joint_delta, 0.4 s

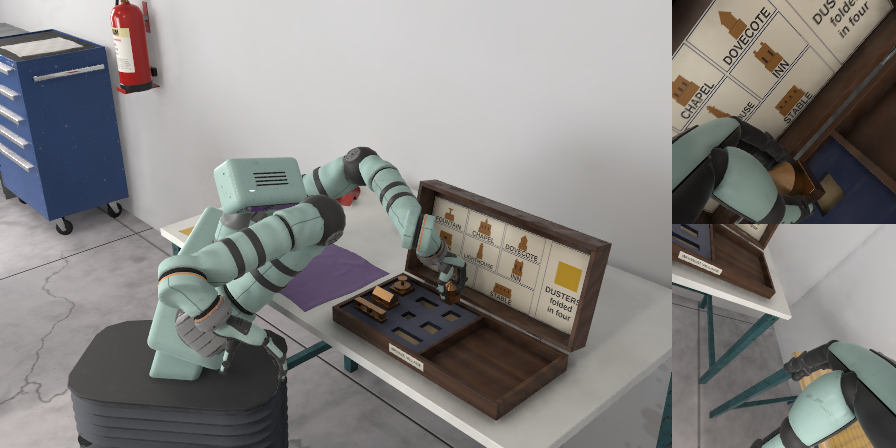R joints 152 21 64 139 6 140 -7, 259 -391 184, 0 0 -100, 100 0 0, 81, tips 13 -10 103, 18 89 104, 3 90 105. L joints 141 35 -101 82 130 -115 153, 610 30 97, -1 1 -100, -71 -70 0, 28, tips 13 -18 104, 18 -58 106, 3 -58 105. Torso joints 90. Base. Camera 519 -1407 953, -10 90 -43, 99 10 -3

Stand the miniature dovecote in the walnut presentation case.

R500501500500500500500500 L470485481501471527528485t502482496i500512497m500505498 B500500500
